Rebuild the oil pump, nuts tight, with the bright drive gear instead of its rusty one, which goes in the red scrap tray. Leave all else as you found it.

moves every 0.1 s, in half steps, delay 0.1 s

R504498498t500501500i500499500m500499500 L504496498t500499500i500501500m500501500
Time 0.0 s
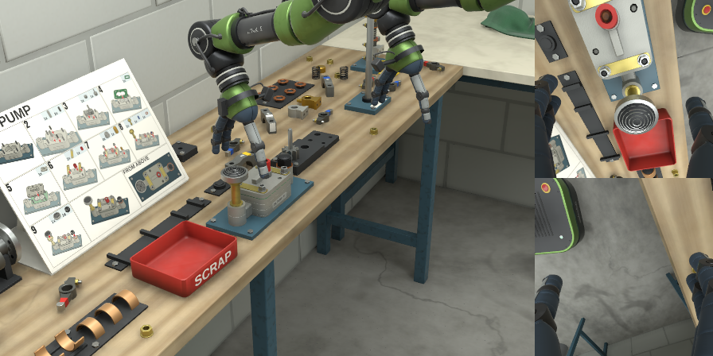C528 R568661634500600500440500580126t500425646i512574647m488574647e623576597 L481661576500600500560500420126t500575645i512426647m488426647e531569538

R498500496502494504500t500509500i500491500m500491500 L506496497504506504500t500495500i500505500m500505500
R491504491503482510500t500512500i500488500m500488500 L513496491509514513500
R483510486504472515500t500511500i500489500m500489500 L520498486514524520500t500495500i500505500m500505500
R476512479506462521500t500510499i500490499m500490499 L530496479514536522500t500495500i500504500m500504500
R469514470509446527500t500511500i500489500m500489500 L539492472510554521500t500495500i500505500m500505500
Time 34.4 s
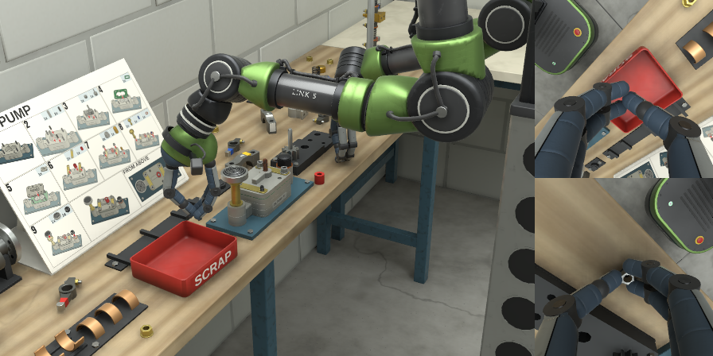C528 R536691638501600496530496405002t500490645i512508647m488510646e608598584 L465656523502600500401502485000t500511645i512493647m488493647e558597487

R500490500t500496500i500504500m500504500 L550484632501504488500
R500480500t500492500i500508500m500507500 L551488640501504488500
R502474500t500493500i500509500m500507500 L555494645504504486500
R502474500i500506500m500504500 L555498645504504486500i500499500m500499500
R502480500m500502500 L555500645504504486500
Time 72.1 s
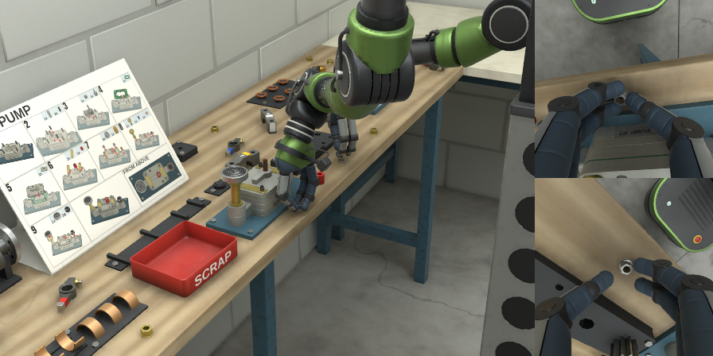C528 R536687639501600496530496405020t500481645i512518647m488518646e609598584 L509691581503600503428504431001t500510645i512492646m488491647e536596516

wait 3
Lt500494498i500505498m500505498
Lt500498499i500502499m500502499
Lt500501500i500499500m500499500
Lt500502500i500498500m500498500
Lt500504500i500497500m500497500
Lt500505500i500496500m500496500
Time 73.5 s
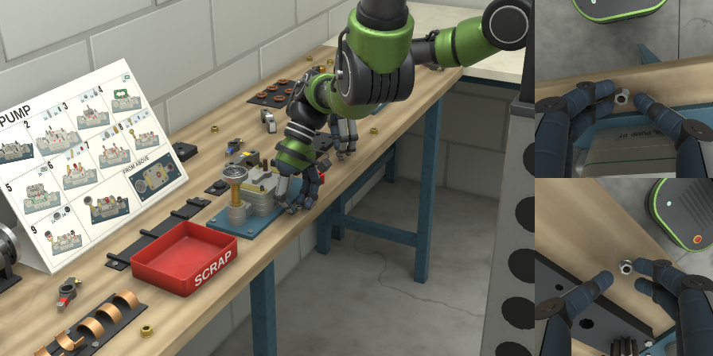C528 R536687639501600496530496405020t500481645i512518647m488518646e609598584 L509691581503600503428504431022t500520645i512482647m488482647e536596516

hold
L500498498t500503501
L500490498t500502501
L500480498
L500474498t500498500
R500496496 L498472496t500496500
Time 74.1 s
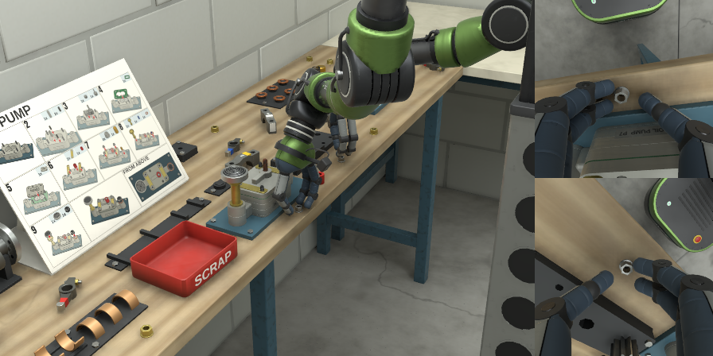C528 R535687639501600496530496405020t500481645i512518647m488518646e609598584 L509689581503600503428504431025t500524646i512482647m488482647e537597514

R492484483 L490470479t500495500
R480470466 L476466459
R460456441 L459464429
R444448419502498500500 L444462405
R434444402 L436464388
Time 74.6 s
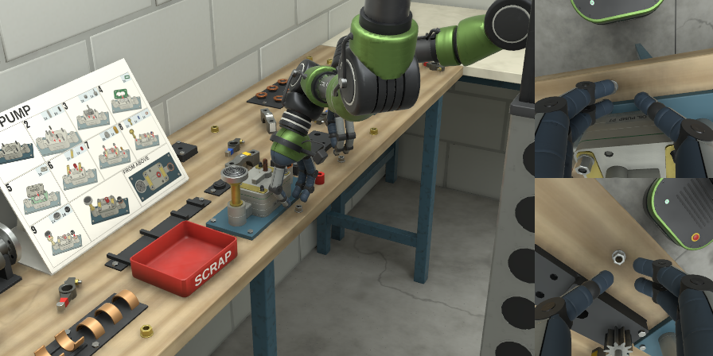C528 R532682633501600496530496405020t500481645i512518647m488518646e611598585 L505683575503600503428505431020t500519646i512482647m488482647e538598505

R427446393504498500500 L431466380
R425450391 L429470376
R424454389502498502500 L429472376
R424458389502498502500 L429474376
R424462387 L429474378
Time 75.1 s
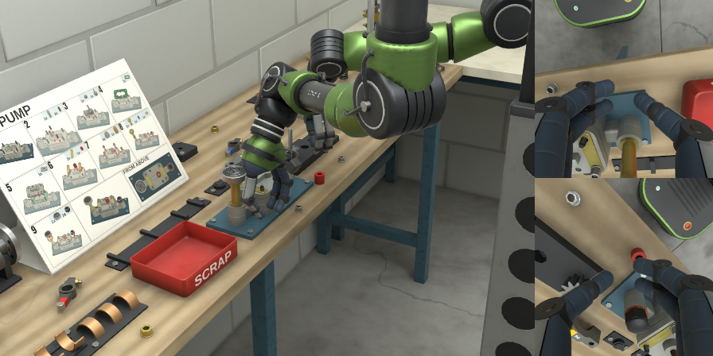C528 R519673616501600498531498405020t500481645i512518647m488518646e608598589 L492678554504600504428505431020t500519646i512482647m488482647e543599491

R424470389502498500500 L429476378
R427480393 L430476382
R441496411500498500500 L443480397
R457510435500498502500 L456484421
R476514461 L473490451
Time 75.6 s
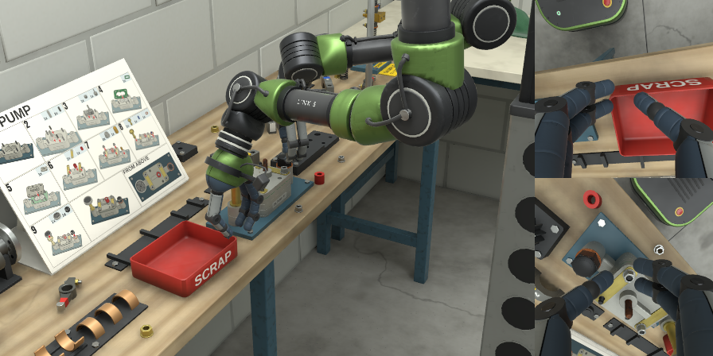C528 R504668594500600500532500405020t500481645i512518647m488518646e593599590 L478673530504600504428506431020t500519646i512482647m488482647e553597486

hold
L497498490
hold
hold
hold
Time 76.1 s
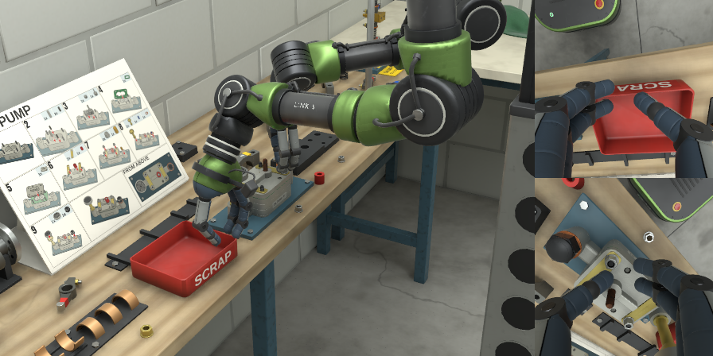C528 R501670590500600500533500405020t500481645i512518647m488518646e591598589 L475672525503600503428505431020t500519646i512482647m488482647e554597486

hold
hold
L502498502
hold
R504500500
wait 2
R494502495 L502500500
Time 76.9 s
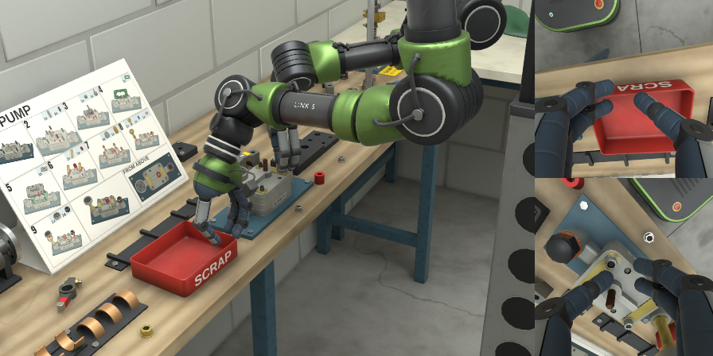C528 R501670590500600500533500405020t500481645i512518647m488518646e591598589 L475672525503600503428505431020t500519646i512482647m488482647e554597486

R487508491
R485514488
R493520491
R512518485
R530514481
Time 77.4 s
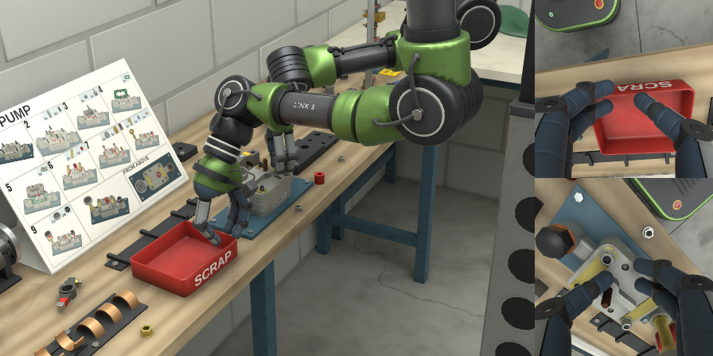C528 R500673588500600500533500405020t500481645i512518647m488518646e588598589 L475672525503600503428505431020t500519646i512482647m488482647e554597486

R543506491 L502498500
R546502507t500500501
R545504529
R538504542
R512502540t500494502
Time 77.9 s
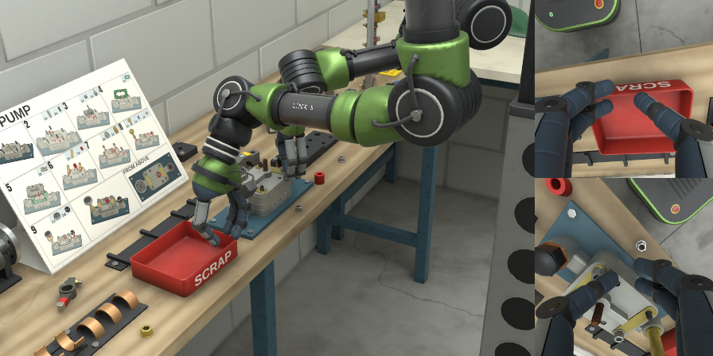C528 R505674588499600500533500406014t500487644i512518647m488518646e594599590 L475672525503600504428505431020t500519646i512482647m488482647e554597486

R493504529t500491503
R471500507
R466500484t500499500
R469498468
R480498460t500503499
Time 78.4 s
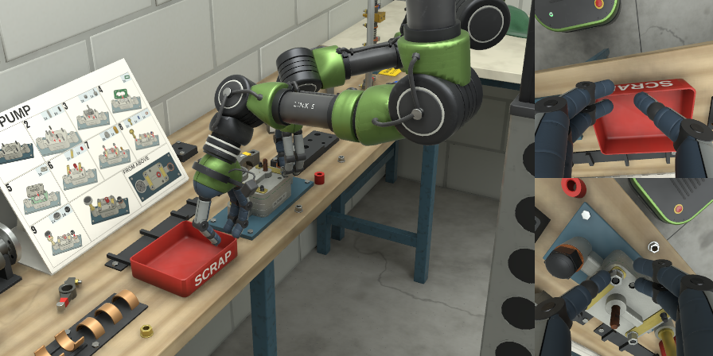C528 R502674591500600500532500405025t500476647i512518647m488518646e591598589 L475672526503600503428505431020t500519646i512482647m488482647e554597486

R498498464t500506498
R517498474t500509498
R533500492t500510497
R543500513t500508498
R541502533
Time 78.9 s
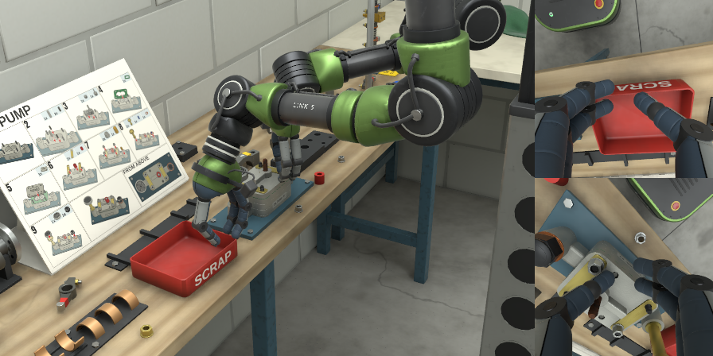C528 R503674586499600500533500406017t500484644i512518647m488518646e591598589 L475672525503600503428505431020t500519646i512482647m488482647e554597486

R528500541t500500501
R506500537t500497501
R487498523t500494502
R474498501t500495501
R466498482t500496501
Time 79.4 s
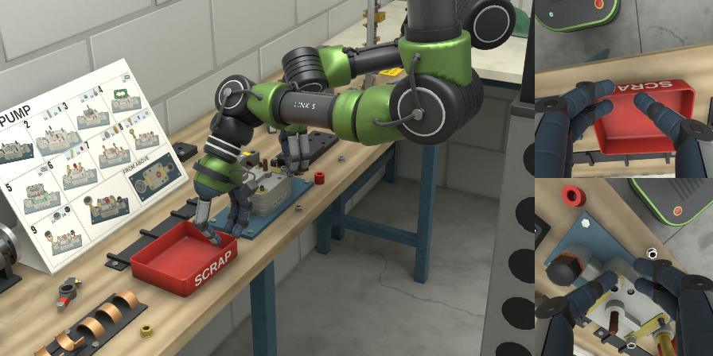C528 R505674593500600500532500405018t500482645i512518647m488518646e594599590 L475672526503600503428505431020t500519646i512482647m488482647e554597486

R467498468t500497501
R476498459t500501500
R496500461t500505499
R515500471t500508498
R533500490t500509498
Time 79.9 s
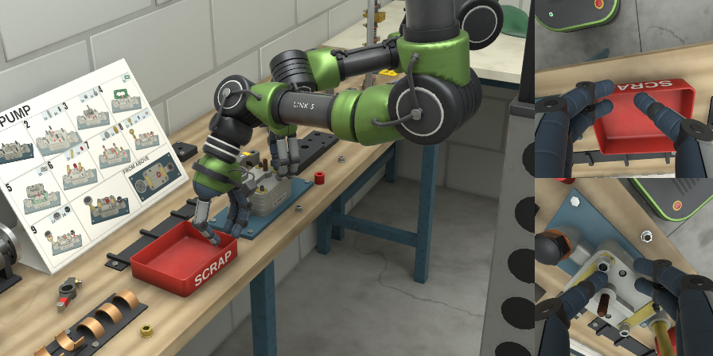C528 R501674587499600500533500406025t500476647i512518647m488518646e590598589 L475672525503600503428505431020t500519646i512482647m488482647e554597486

R543500511t500508498
R543500531t500505499
R532500542
R510500537t500497501
R489500525t500495501
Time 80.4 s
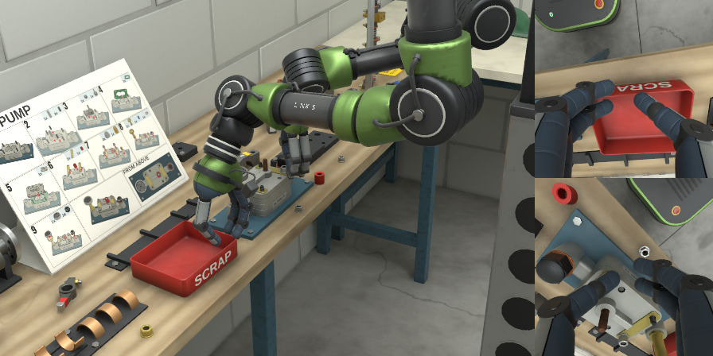C528 R507674591500600500533500405015t500486644i512518647m488518646e596599590 L475672525503600503428505431020t500519646i512482647m488482647e554597486

R474500503t500495501
R466500484
R467498468t500497501
R474498459
R494498459
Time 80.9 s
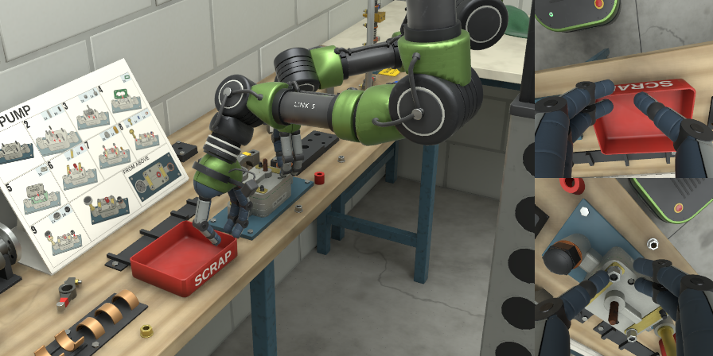C528 R501674590499600500532500405027t500474647i512518647m488518646e590598589 L475672526503600503428505431020t500519646i512482647m488482647e554597486

R515498469t500508498
R533500490t500509498
R543500511t500508498
R541500531
R532500542
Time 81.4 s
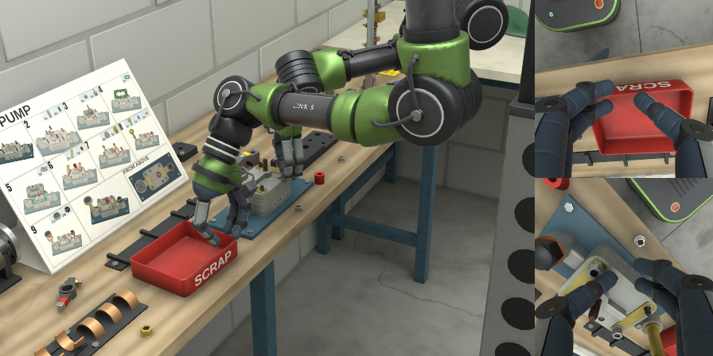C528 R505673588499600500533500406014t500487644i512518647m488518646e594599590 L475672525503600504428505431020t500519646i512482647m488482647e554597486

R510500537t500497501
R489500525t500495502
R474500503t500495502
R466500484t500496501
R467498468
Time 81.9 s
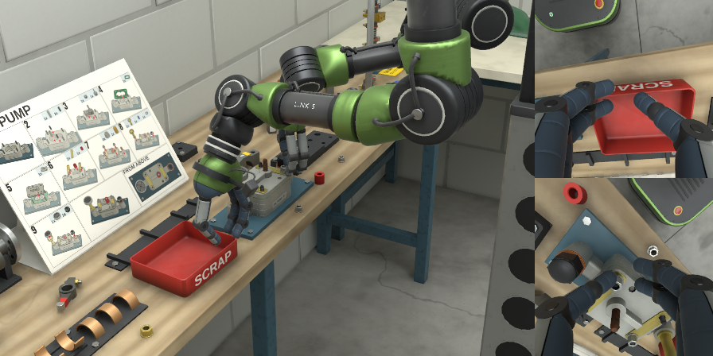C528 R505674592500600500532500405021t500480646i512518647m488518646e593599590 L475672526503600503428505431020t500519646i512482647m488482647e554597486

R474498459
R494498459
R515500469t500507498
R533500490t500508498
R543500513t500508498
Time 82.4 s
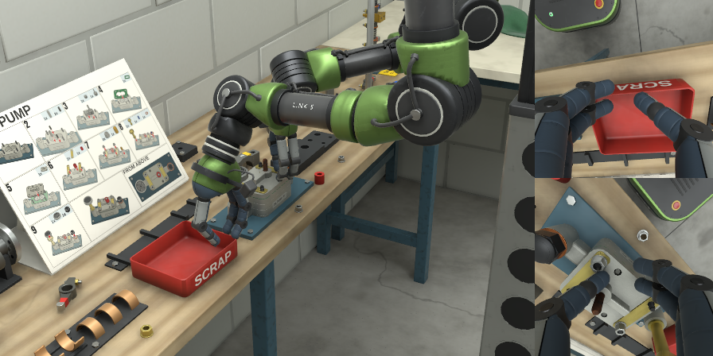C528 R502673586499600500533500406021t500480645i512518647m488518646e591598589 L474672525503600503428505431020t500519646i512482647m488482647e554597486

R541500533
R533500544
R510500537t500497501
R491500525t500493502
R474500503t500494502
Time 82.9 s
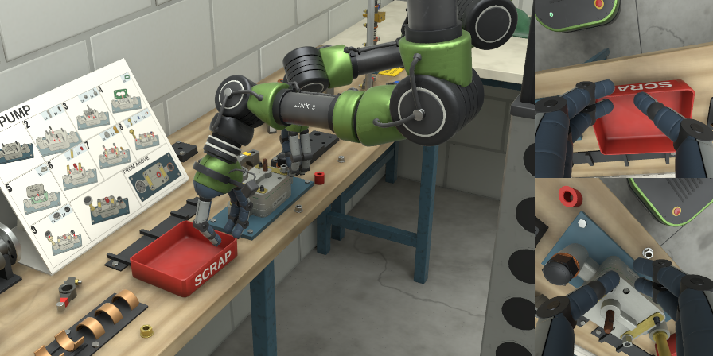C528 R506673592500600500533500405016t500485644i512518647m488518646e595599590 L475672525503600503428505431020t500519646i512482647m488482647e554597486

R466500484
R462500476t500496502
R465500472
R476498477
Rt500505499
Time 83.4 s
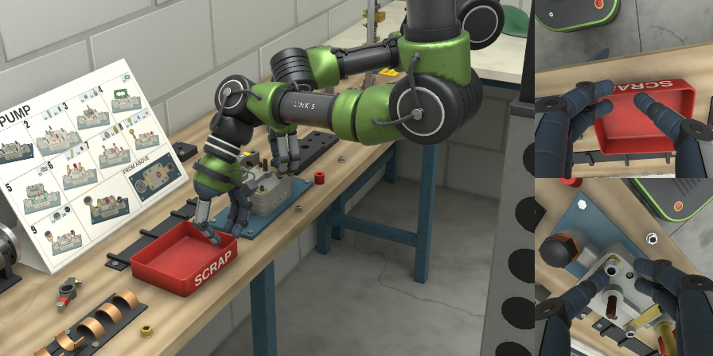C528 R500674589500600500532500405023t500478647i512518647m488518646e589598589 L475672526503600503428505431020t500519646i512482647m488482647e554597486

R499498494t500503499
hold
hold
hold
R515500490
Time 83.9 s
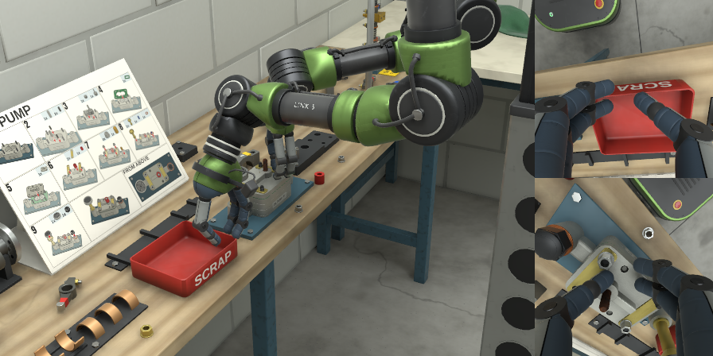C528 R499673589500600500533500405020t500481646i512518647m488518646e588598588 L475672525503600503428505431020t500519646i512482647m488482647e554597486

R530498481
R542498488
R547498507
R543502529
R535500544
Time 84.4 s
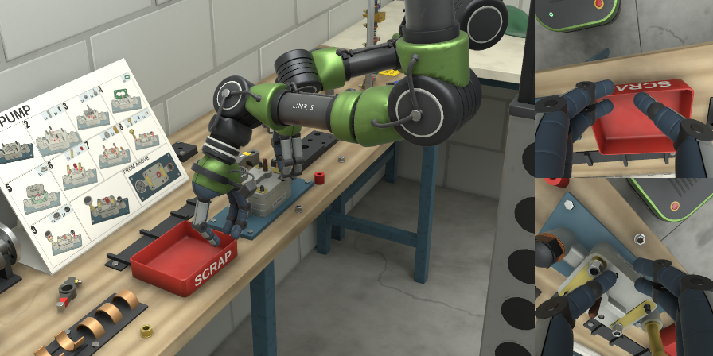C528 R505673587499600500533500406015t500486644i512518647m488518646e594599590 L474672525503600504428505431020t500519646i512482647m488482647e554597486

R512502540t500494501
R491500529t500491502
R471500505
R466498484t500499501
R469500468
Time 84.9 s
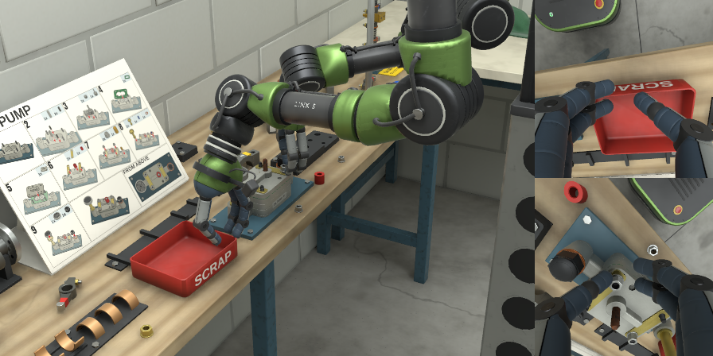C528 R504673592500600500532500405023t500478646i512518647m488518646e593599590 L475672526503600503428505431020t500519646i512482647m488482647e554597486

R478498459
R498498462t500506499
R517498472t500508498
R533498494t500509497
R541500515t500507498
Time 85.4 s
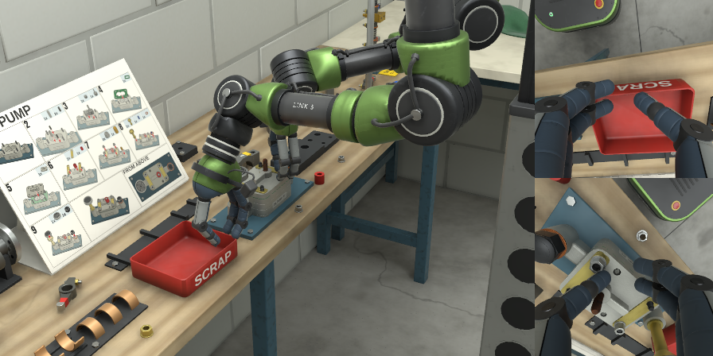C528 R502673586499600500533500406021t500480646i512518647m488518646e590598589 L475672525503600503428505431020t500519646i512482647m488482647e554597486

R539500532
R530500541
R508500537t500497501
R489500525t500494501
R474500503t500494501
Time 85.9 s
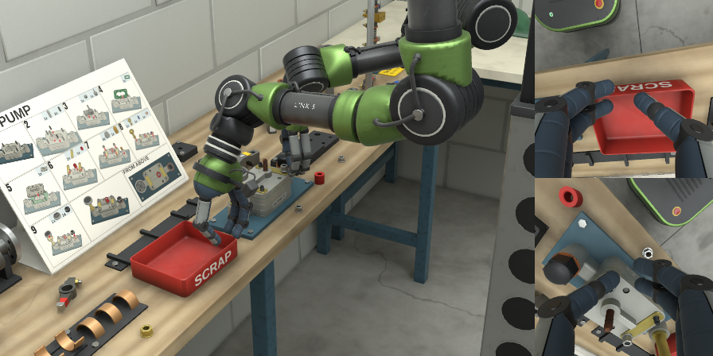C528 R506673592500600500533500405016t500485644i512518647m488518646e595599590 L475672525503600503428505431020t500519646i512482647m488482647e554597486

R466500484t500495501
R467498468t500495502
R474498459
R496500461
R517500472t500506499
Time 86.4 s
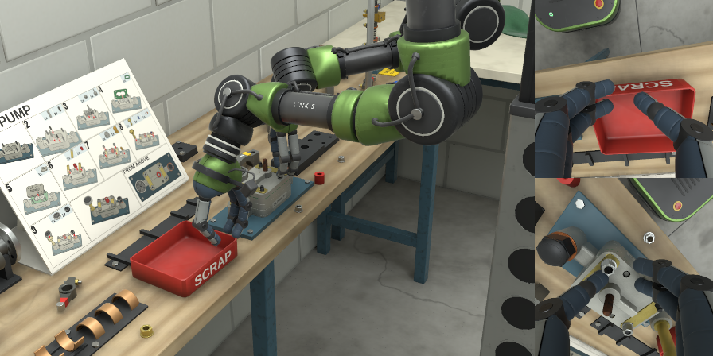C528 R501673588499600500533500405025t500476647i512518647m488518646e589598589 L475672526503600503428505431020t500519646i512482647m488482647e554597486

R533500492
R541500515t500504499
R539500532t500502499
R527500543t500499500
R508502537t500496501
